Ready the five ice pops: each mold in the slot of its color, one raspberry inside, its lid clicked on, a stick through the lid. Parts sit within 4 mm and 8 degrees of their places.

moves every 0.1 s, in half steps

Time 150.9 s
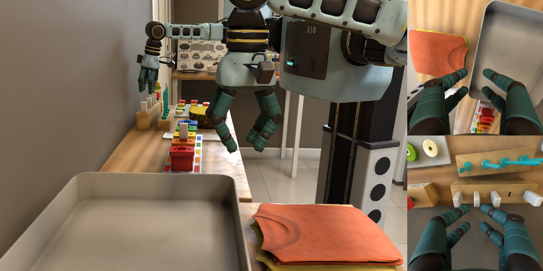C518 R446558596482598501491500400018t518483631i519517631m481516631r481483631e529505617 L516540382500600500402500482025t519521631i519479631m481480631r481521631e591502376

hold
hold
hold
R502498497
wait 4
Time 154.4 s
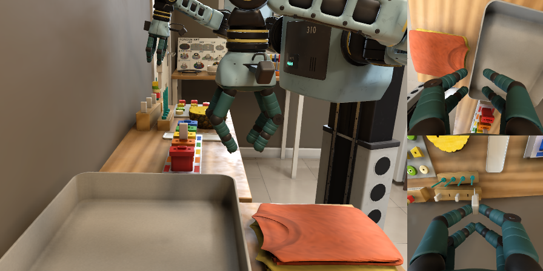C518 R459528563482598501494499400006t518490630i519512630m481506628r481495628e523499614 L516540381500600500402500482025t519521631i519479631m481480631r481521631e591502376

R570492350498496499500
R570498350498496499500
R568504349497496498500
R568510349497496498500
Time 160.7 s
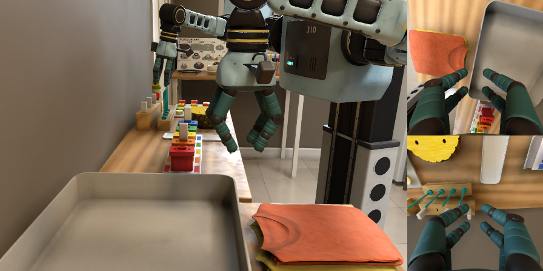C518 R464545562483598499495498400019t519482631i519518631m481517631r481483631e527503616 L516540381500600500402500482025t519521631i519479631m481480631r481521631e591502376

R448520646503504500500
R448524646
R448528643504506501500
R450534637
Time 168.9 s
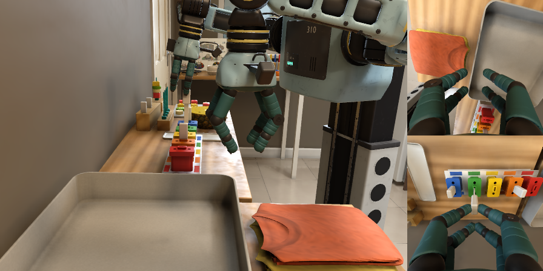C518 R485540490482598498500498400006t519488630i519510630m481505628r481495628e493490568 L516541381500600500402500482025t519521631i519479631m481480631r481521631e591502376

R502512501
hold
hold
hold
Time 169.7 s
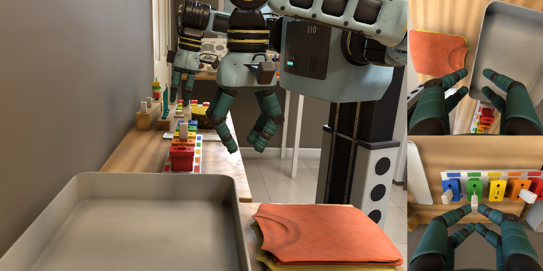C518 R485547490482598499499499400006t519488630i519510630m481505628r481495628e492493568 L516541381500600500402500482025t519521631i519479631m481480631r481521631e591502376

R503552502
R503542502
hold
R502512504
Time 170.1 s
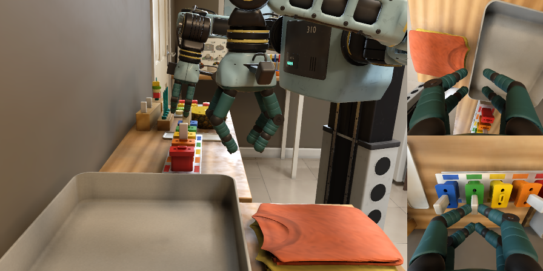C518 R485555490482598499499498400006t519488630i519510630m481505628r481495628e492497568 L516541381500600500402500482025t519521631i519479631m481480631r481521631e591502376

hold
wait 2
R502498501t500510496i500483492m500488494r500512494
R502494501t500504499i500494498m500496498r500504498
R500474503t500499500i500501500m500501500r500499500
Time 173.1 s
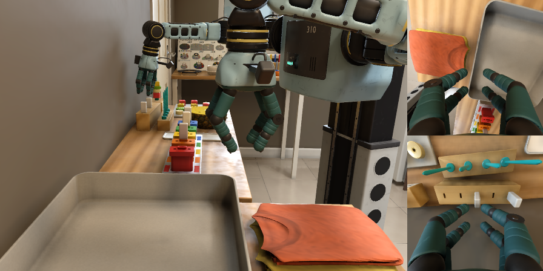C518 R445558586483598502491500400019t519483631i519518631m481517631r481483631e526504616 L516540381500600500402500482025t519521631i519479631m481480631r481521631e591502376

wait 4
R502498497
hold
hold
hold
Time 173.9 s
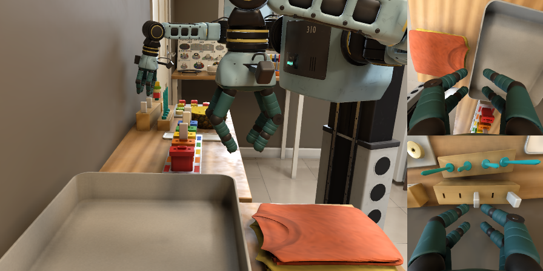C518 R445558586483598502491500400019t519483631i519518631m481517631r481483631e525504616 L516540381500600500402500482025t519521631i519479631m481480631r481521631e591502376

hold
R499500494
R496504492
R496514492
R499524494
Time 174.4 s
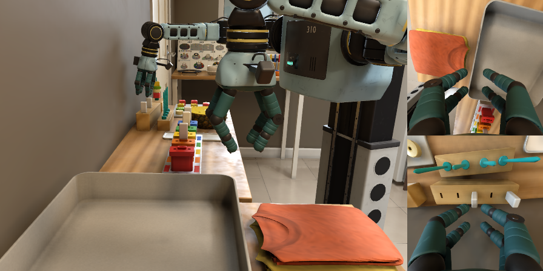C518 R445559584483599502491500400019t519483631i519518631m481517631r481483631e524504615 L516540381500600500402500482025t519521631i519479631m481480631r481521631e591502376

R501528498
R503524500
R503516502
hold
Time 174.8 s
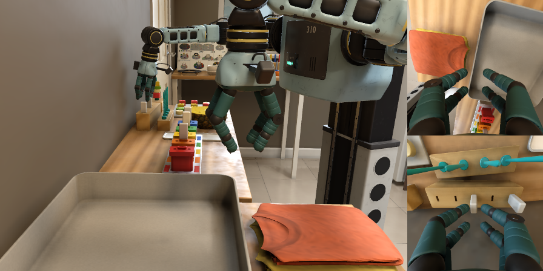C518 R445563584483599502491500400019t519483631i519518631m481517631r481483631e524505615 L516540382500600500402500482025t519521631i519479631m481480631r481521631e591502376

hold
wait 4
R503500500t500505500i500495500m500496500r500505500
R503502502
Rt500505500i500495500m500496500r500505500
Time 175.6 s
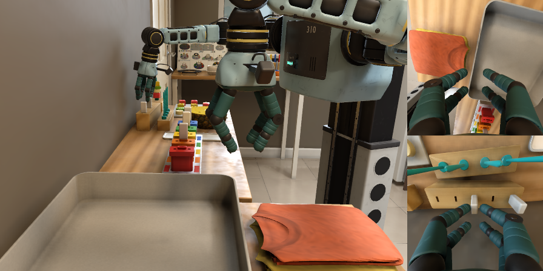C518 R445564585483598502491500400012t519486631i519515631m481515631r481486631e524505615 L516540381500600500402500482025t519521631i519479631m481480631r481521631e591502376

R503496502t500504500i500495500m500496500r500504500
R502468501t500503499i500496499m500496499r500504499
R503436500t499509496i500487494m500488495r500512494
R503406500t499514493i500479489m500481491r500519490
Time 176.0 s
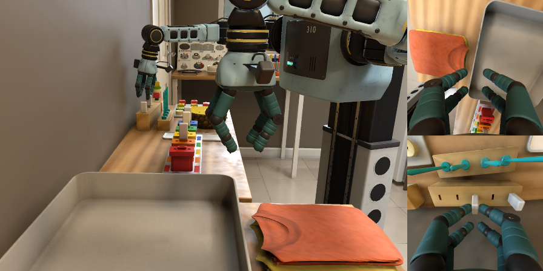C518 R445562585483598502491500400009t519488631i519513631m481511630r481490631e525505615 L516540382500600500402500482025t519521631i519479631m481480631r481521631e591502376

R504390498i500478489m500483491r500517491
R507396488t500515493i500477488m500484491r500516491
R513412470r500516491
R525426436500498500500i500476488e482482487
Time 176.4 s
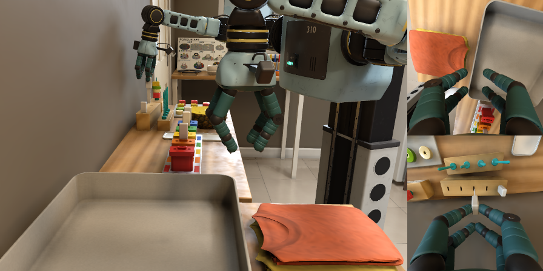C518 R445545584483598502491500400006t518489630i519512631m481506628r481495628e524503615 L516540382500600500402500482025t519521631i519479631m481480631r481521631e591502376

R536434402498496499500e476480482
R547442378e470474477
R553452362498496499500
R555460356
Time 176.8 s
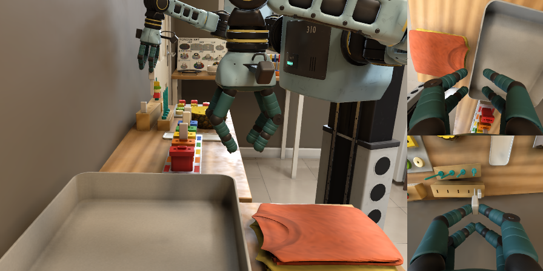C518 R452534565482598501493500400006t518489630i519512631m481506628r481495628e519499611 L516540381500600500402500482025t519521631i519479631m481480631r481521631e591502376

R556466355497496500500
R557472353
R557474353497496500500
R557478350498496499500
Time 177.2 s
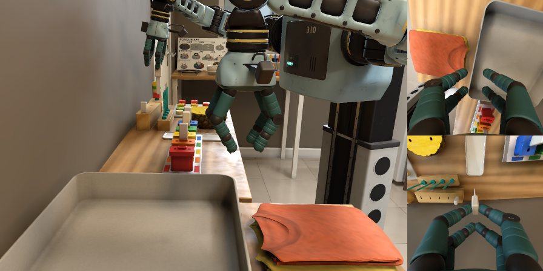C518 R459529545482598501495500400006t518489630i519512631m481506628r481495628e511495604 L516540381500600500402500482025t519521631i519479631m481480631r481521631e591502376

R557482350e438464416
R557488350497496498500e441464406
R557490350e447462398
R559496352496496499500
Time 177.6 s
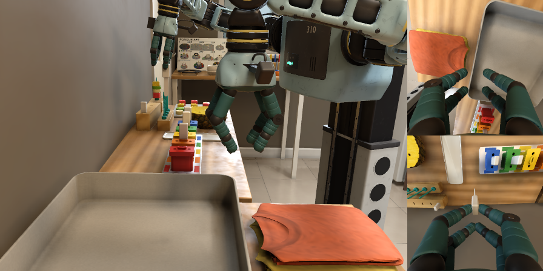C518 R469526517482598500497499400006t518489630i519512631m481506628r481495628e501489589 L516541381500600500402500482025t519521631i519479631m481480631r481521631e591502376

R558502349
R558510349497496500500
R557520353497496500500i499476487
R553534362496496499500i499476487e481494378
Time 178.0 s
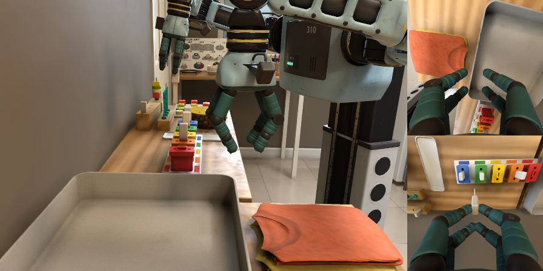C518 R478527493482598500499499400006t518489630i519512631m481506628r481495628e494485569 L516541381500600500402500482025t519521631i519479631m481480631r481521631e591502376

R547550380496496499500i499476487
R534560415i499476487
R522562451i499476487
R511546478497498500500i499476487
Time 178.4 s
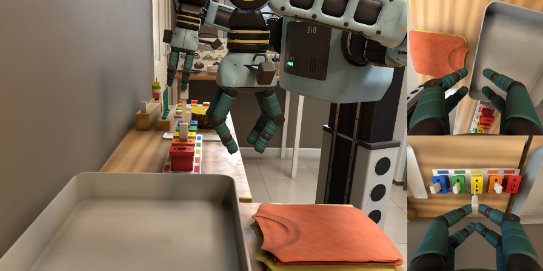C518 R484534477482598499500499400006t518489630i519512631m481506628r481495628e493486554 L516541381500600500402500482025t519521631i519479631m481480631r481521631e591502376

Ri498476487
R503510500i498476487
Ri498476487
Ri498476487
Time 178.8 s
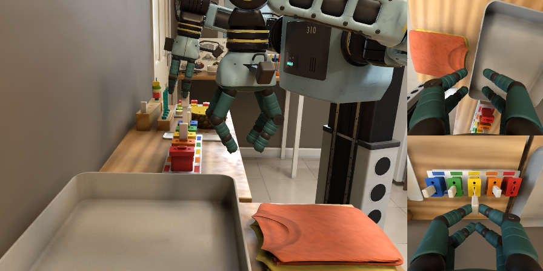C518 R485538476482598498501498400006t518489630i519512631m481506628r481495628e492488554 L516540381500600500402500482025t519521631i519479631m481480631r481521631e591502376

Ri498476487
Ri498476487
Ri498476487
Ri498476487
Ri498476487
Ri498476487
Ri498476487
Ri498476487
Ri498476487
Ri498476487
Ri498476487
R501498506i498476487
Ri497476487
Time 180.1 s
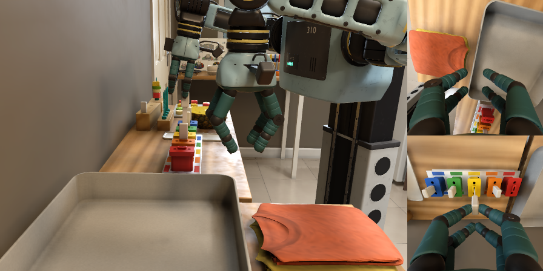C518 R485539476482598497501498400006t518489630i519512631m481506628r481495628e492488554 L516541381500600500402500482025t519521631i519479631m481480631r481521631e591502376

Ri497476487
Ri497476487
Ri497476487
Ri497476487
Ri497476486
R500502503i497476486
R502508501501502498500i497476487
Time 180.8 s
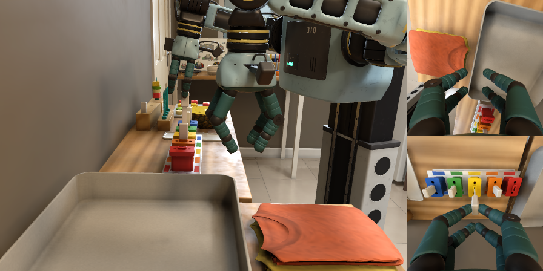C518 R485538476482598497501498400006t518489630i519511631m481506628r481495628e492488554 L516541381500600500402500482025t519521631i519479631m481480631r481521631e591502376

R502514501t501514493i497476487
R502518501i497476487
R502516501i497476487
Ri497476487
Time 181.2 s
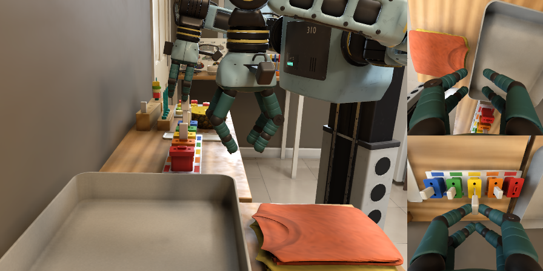C518 R485541476483599498500498400006t519489630i519511630m481506628r481495628e492489553 L516541381500600500402500482025t519521631i519479631m481480631r481521631e591502376

Ri497476487
Ri497476487
Ri497476487
Ri497476487
R500502503i497476487
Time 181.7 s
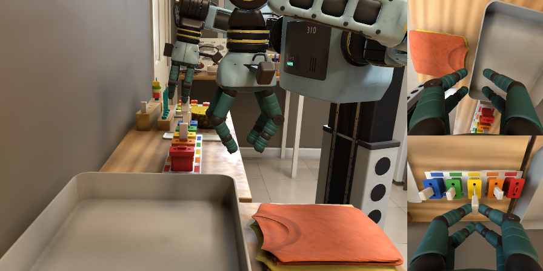C518 R485542475483599498500498400006t519489630i519511630m481506628r481495628e492489553 L516541381500600500402500482025t519521631i519479631m481480631r481521631e591502376

R502520504t500514494i497476487
R502542504i497476487
R502558504i497476487
R500560503i497476487
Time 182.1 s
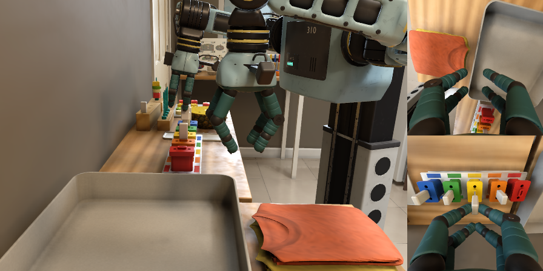C518 R485548476483599498500498400006t519489630i519511630m481506628r481495628e491492553 L516541381500600500402500482025t519521631i519479631m481480631r481521631e591502376

R500552503i497476487e497518498
R502542501i497476487
R503524502i497476487
R503512502i497476487
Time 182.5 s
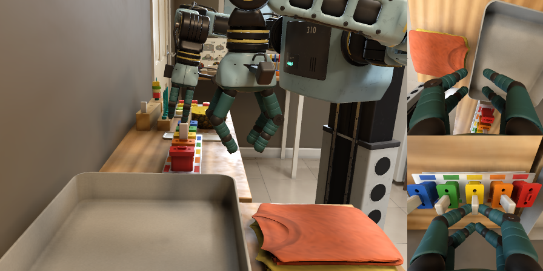C518 R485555475483599498500498400006t519489630i519511630m481506628r481495628e491494553 L516541381500600500402500482025t519521631i519479631m481480631r481521631e591502376

Ri497476487
Ri497476487
Ri497476487
Ri497476487
Rt500507497i498487494m500492496r500508496
R500498503t500499500i500500501m500501500r500501500
R502484504t500498500i500502500m500502500r500498500
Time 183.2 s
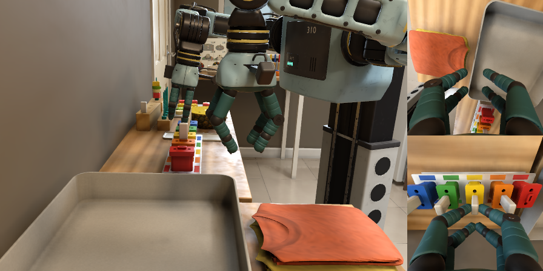C518 R485555476483599498500498400009t519487631i519512631m481507629r481494629e491495553 L516541381500600500402500482025t519521631i519479631m481480631r481521631e591502376

R502464504t500496500i500504500m500504500r500496500
R498448513i500504499r500496500
R492446531
R479456564500502500500t500498500i500502500m500505501r500495501
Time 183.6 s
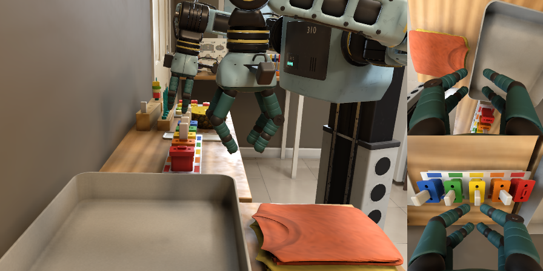C518 R484549477483599498500498400015t519484631i519516631m481510629r481491629e491492555 L516541381500600500402500482025t519521631i519479631m481480631r481521631e591502376

R466468599500504500500m500505502r500494502
R455480626502504501500t499499500m500505502r500494502e516498615
R452490641502506501500m500504502r500495502e526502625
R451498648m500503501e536508625
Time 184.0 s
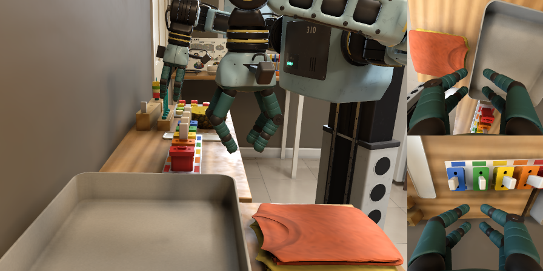C518 R477544498482598498498498400018t519483631i519517631m481516631r481484631e494492572 L516540381500600500402500482025t519521631i519479631m481480631r481521631e591502376

R451504648503504500500
R451508648503504500500i500501500
R451512648503504500500
R450516650503504500500
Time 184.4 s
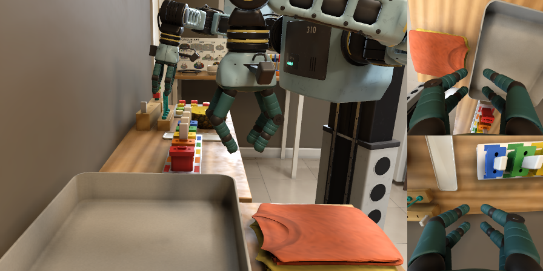C518 R469545518483598499496498400018t518483631i519517631m481517631r481483631e502495592 L516540381500600500402500482025t519521631i519479631m481480631r481521631e591502376

R449520649503504500500
R450524647503504500500
R451528646503504500500
R452534644504504501500
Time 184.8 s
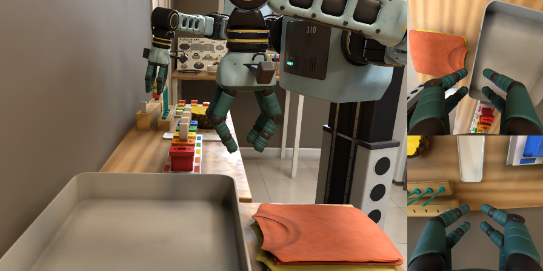C518 R460549545483599500494499400018t518483631i519518631m481517631r481483631e513500606 L516540381500600500402500482025t519521631i519479631m481480631r481521631e591502376

R454542638503506502500
R461548618
R471552588
R484544555
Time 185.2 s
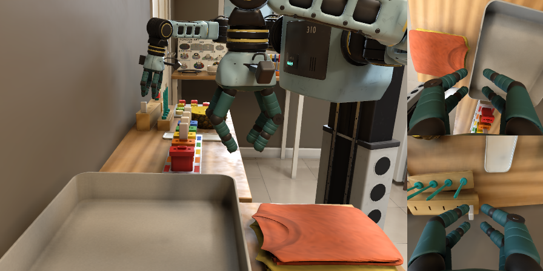C518 R454557563483598501492499400018t518483631i519518631m481517631r481483631e521503613 L516540382500600500402500482025t519521631i519479631m481480631r481521631e591502376

R492528527
hold
hold
hold
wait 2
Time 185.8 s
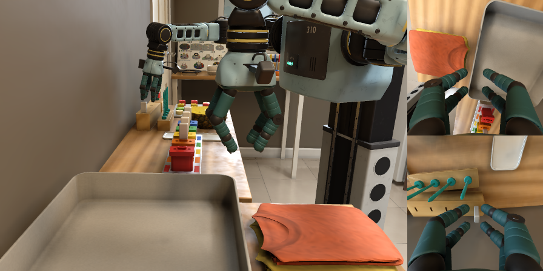C518 R453560565482598501491500400018t518483631i519518631m481517631r481483631e522504613 L516540381500600500402500482025t519521631i519479631m481480631r481521631e591502376

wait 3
R503498500
hold
hold
R501512496
R498524493
R498532493
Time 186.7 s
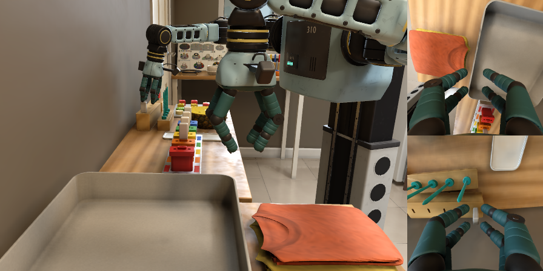C518 R453561564482598501491500400018t518483631i519518631m481517631r481483631e521504613 L516540381500600500402500482025t519521631i519479631m481480631r481521631e591502376

R498528496500500500500
hold
hold
hold
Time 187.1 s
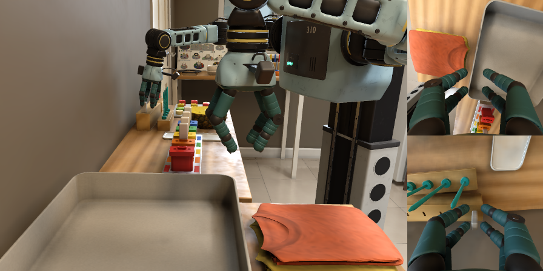C518 R452565564483598501492500400018t518483631i519518631m481517631r481483631e520505612 L516540381500600500402500482025t519521631i519479631m481480631r481521631e591502376

hold
R503500500
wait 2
R502500501t500504500i500496500m500495500r500505500
R503502502
Rt500504500i500496500m500495500r500505500
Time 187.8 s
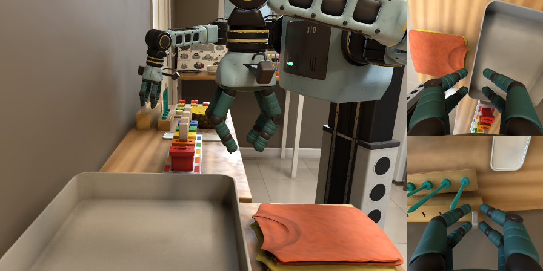C518 R452565564482598501491500400013t518486631i519515631m481514631r481486631e521505613 L516540381500600500402500482025t519521631i519479631m481480631r481521631e591502376

R503496502t500504500i500496500m500495500r500505500
R502466501t500504501i500496501m500499500r500501500
R502432501t500504500i500496500m500500499
R501400498t500505500i500495500m500500499r500500499e498480496
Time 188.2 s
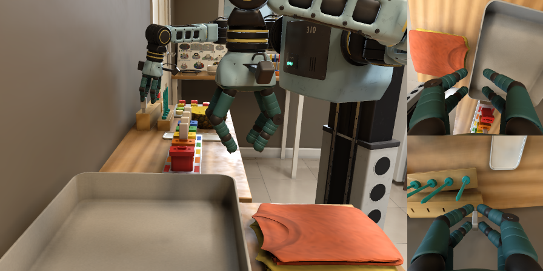C518 R452559564482598501491500400003t518491631i519510631m481514631r481487632e521504613 L516540381500600500402500482025t519521631i519479631m481480631r481521631e591502376

R502386497t500505500i500495500e495476494
R510392480t500504500i500495500e486474489
R517406458t500501499i500498499m500497499r500504499
R530422420500498500500t500505497i500491495m500490496r500512496
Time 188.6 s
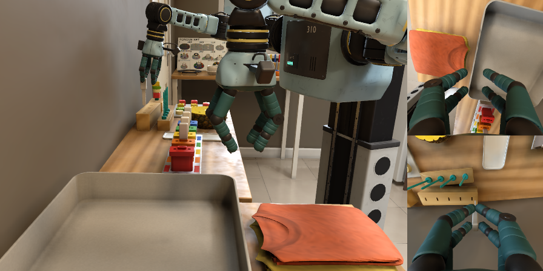C518 R453544561482598501491500400000t518494631i519508632m481513631r481487631e520500612 L516540382500600500402500482025t519521631i519479631m481480631r481521631e591502376

R541434386500496500500t500502498i500496497m500495498r500506498
R549444362i500497498
R554454351500496500500e432460427
R557462348e432456417
